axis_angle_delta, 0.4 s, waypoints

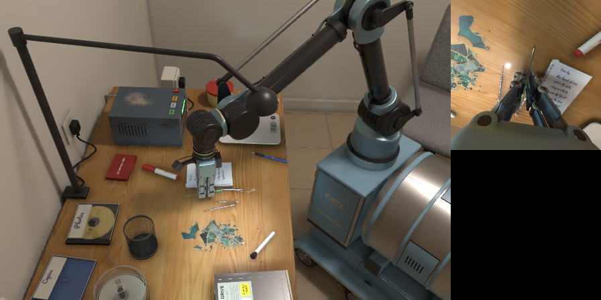R 427 695 34, 0 1 -100, 86 -50 0, 9. Camera -224 1198 1011, 53 -48 -70, -67 -74 0

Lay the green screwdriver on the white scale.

position: 0.0 0.0 3.6; rotation: 0.40 -0.91 -0.02 0.1; gripper: 0.7
